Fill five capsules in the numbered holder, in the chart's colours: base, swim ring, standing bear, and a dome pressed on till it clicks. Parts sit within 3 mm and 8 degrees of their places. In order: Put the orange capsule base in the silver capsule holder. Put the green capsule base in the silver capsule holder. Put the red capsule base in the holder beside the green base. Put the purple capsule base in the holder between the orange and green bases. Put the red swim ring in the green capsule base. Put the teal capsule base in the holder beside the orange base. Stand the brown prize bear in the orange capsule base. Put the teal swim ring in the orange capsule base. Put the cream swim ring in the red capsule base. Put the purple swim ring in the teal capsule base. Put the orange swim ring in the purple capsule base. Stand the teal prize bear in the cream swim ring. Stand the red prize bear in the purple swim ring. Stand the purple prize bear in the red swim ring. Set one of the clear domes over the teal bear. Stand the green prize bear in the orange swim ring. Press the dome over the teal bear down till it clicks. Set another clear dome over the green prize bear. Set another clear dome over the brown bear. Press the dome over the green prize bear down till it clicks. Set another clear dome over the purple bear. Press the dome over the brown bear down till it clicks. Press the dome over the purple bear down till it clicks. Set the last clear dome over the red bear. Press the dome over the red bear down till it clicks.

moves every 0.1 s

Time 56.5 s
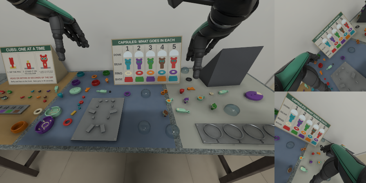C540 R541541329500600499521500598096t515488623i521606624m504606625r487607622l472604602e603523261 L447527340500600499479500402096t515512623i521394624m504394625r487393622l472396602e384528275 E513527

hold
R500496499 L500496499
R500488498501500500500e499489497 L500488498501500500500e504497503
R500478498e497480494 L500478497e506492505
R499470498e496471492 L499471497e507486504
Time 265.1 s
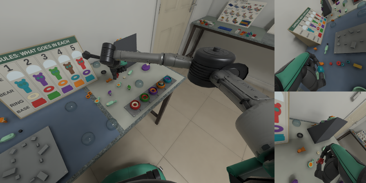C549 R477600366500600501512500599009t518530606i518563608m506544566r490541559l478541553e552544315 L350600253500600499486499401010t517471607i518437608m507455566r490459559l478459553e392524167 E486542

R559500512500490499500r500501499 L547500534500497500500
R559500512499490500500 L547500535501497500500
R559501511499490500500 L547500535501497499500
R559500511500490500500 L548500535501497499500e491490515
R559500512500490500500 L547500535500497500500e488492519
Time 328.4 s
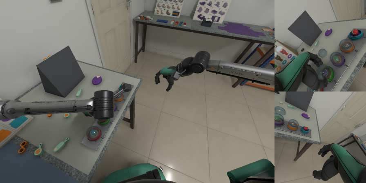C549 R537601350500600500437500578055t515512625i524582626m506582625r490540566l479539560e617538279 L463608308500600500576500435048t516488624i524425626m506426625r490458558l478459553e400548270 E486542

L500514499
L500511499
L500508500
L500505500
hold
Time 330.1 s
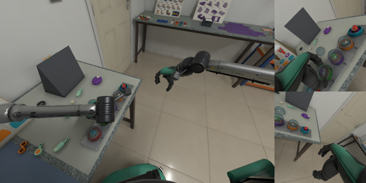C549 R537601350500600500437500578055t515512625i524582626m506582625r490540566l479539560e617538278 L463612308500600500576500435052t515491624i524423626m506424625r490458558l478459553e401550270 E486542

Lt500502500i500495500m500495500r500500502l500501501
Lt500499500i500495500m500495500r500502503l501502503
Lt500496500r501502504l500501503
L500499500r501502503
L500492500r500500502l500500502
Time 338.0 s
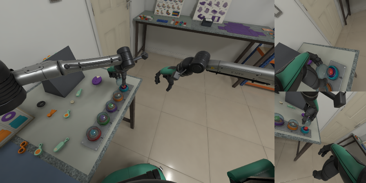C549 R537601350500600500437500578055t515512625i524582626m506582625r490540566l479539560e617537278 L481602359500600499556499417048t515486625i524423626m506423625r490458558l479459553e426539285 E486542

L510506508
hold
hold
L499500500
hold
hold
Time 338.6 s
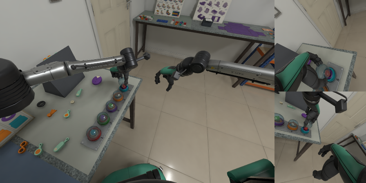C549 R537601350500600500437500578055t515512625i524582626m506582625r490540566l479539560e617538278 L483603360500600500556500417048t515486625i524423626m506423625r490458558l479459553e430540286 E486542

L501508499
L502517499
L502519499
L501514500
L500510499
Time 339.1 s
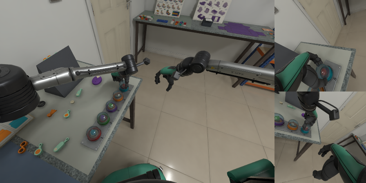C549 R537601350500600500437500578055t515512625i524582626m506582625r490540566l479539560e617538278 L483610360500600500556500417048t515486625i524423626m506423625r490458558l479459553e431544286 E486542

L500508499
L500505500
L500502500
hold
hold
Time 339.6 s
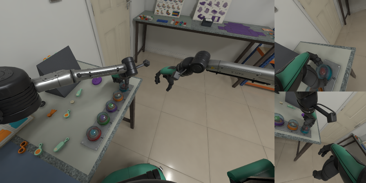C549 R537601350500600500437500578055t515512625i524582626m506582625r490540566l479539560e617538278 L483612360500600500556500417048t515486625i524423626m506423625r490458558l479459553e431545286 E486542

Lt500495500i499503500m500503500
Lt500498500i500501500m500501500
Lt500501500i500499500m500499500
Lt500501500i500498500m500498500
Lt500502500i500498500m500498500
Lt500502500i500497500m500497500
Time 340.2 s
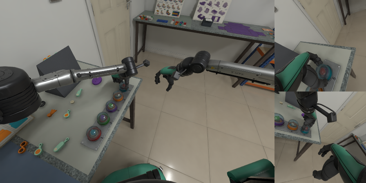C549 R537601350500600500437500578055t515512625i524582626m506582625r490540566l479539560e617538278 L483612360500600500556500417052t515488625i524421626m507421626r490458558l479459553e431545286 E486542

Lt500503500i500497500m500497500
Lt500501500i500497500m500497500r500500502l500500502
L500498500
L500490500t500499500r500501506l501503503
L499481501l501502503
L496478505r500501505l501501503
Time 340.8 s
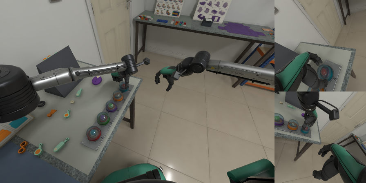C549 R537601350500600500437500578055t515512625i524582626m506582625r490540566l479539560e617538278 L483609360500600500556500417056t515489625i524418626m507418626r490459563l479461556e431544286 E486542

L492481510r500500502l500500502e499488501
L489489515r500500502l500500502
L489496516
L492503512
L496507506l500500501
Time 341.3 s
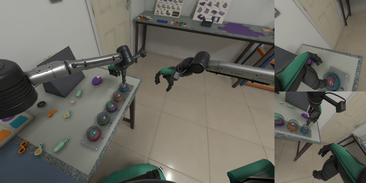C549 R537601350500600500437500578055t515512625i524582626m506582625r490540566l479539560e617538279 L479604366500600500556500417056t515489625i524418626m507418626r490459566l479461559e431541287 E486542

L499510502
L500511500
L499516500
L499520500t501498500
L499520499
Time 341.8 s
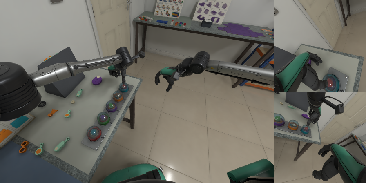C549 R537601350500600500437500578055t515512625i524582626m506582625r490540566l479539560e617538280 L478606369502600500556499417058t513491624i524418626m507418626r490459566l478461559e432543288 E486542

L499518498t502496500
L499513499
L499507499t503497501
L499503500
L499499500
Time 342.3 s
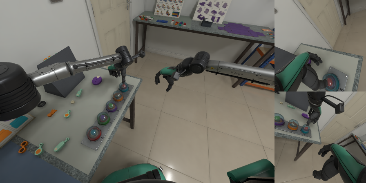C549 R537601350500600500437500578055t515512625i524582626m506582625r490540566l479539560e617538279 L479606367502600498556498417056t514489624i524418626m507418626r490459566l478461559e432543287 E486542

L499497500t503497501
L499495500
L500495500t501499500
Lt499501500
hold
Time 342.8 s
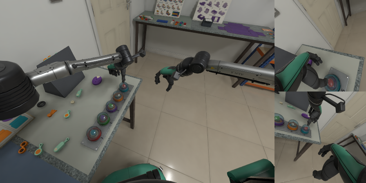C549 R537601350500600500437500578055t515512625i524582626m506582625r490540566l479539560e617538279 L478604367500600500556500417054t516487625i524418626m507418626r490459566l478461559e431542287 E486542

Lt498502500
R500500500 L500498499t499503500i500498500m500497500
L500490498t499509500i500492500m500492500e498492501
L501478496t500510500i500490500m500491500
L503463489
L505452481
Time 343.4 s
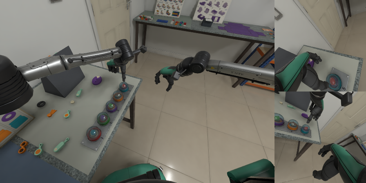C549 R537601350500600500437500578055t515512625i524582626m506582625r490540566l479539560e617538278 L479599366500600500556500417071t515496625i524410626m507410626r490459566l478461559e429537286 E486542

L505446478e487474497
L506448477m500499500e490473497
L505458481
L503470487
L501484494
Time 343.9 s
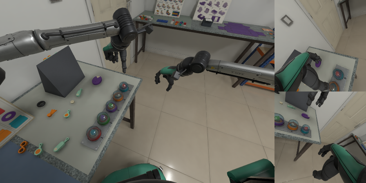C549 R537601350500600500437500578055t515512625i524582626m506582625r490540566l479539560e617538279 L481574356500600501556501417076t515499625i524408626m507408626r490459566l478461559e424527285 E486542

L501494497
hold
hold
hold
hold
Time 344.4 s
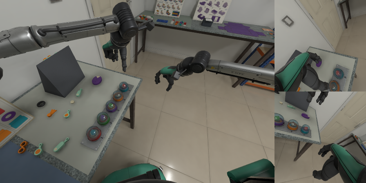C549 R537601350500600500437500578055t515512625i524582626m506582625r490540566l479539560e617538278 L482572355500600500556500417076t515499625i524408626m507408626r490459566l478461559e424526285 E486542

hold
hold
hold
hold
hold
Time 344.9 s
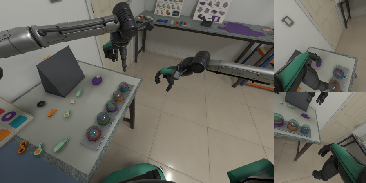C549 R537601350500600500437500578055t515512625i524582626m506582625r490540566l479539560e617538278 L482572355500600500556500417076t515499625i524408626m507408626r490459566l478461559e424526285 E486542

done
